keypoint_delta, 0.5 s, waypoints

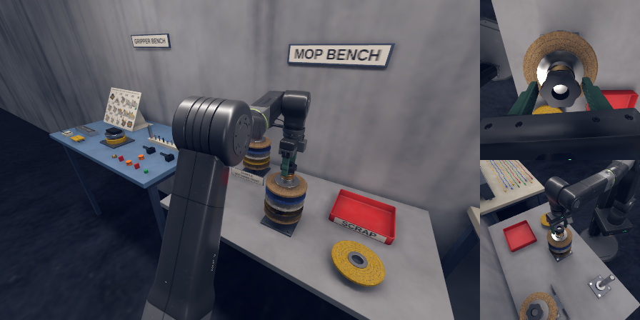R 171 375 601, 0 100 0, 52 0 86, 67. Camera 633, 0 50 87, 100 0 0

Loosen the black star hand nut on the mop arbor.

R501500500498500578501500424
